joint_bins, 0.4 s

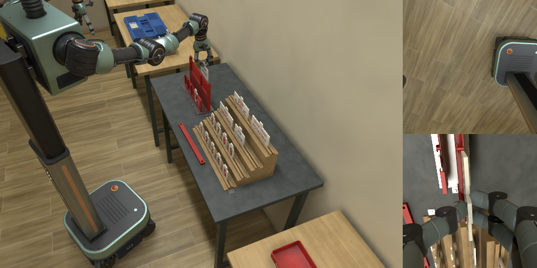R joints 64 -7 34 -7 -92 29, 713 -174 1104, 11 -5 -99, 91 -40 12, 0, tips 0 -9 145, 12 7 146, -12 7 147. L joints 7 74 109 -103 102 -72, 418 478 1179, 0 0 -100, 0 -100 0, 126, tips 0 75 145, 12 -74 147, -12 -74 147. Torso joints 891. Base. Camera -277 -1146 1983, 49 50 -71, 71 -71 0

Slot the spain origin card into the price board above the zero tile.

128 128 125 128 131 129 0 128 128 128 128 128 128 128 128 128 128 128 127 128 127 128 255 128 128 128 128 128 128 128 128 128 128 128 128 128
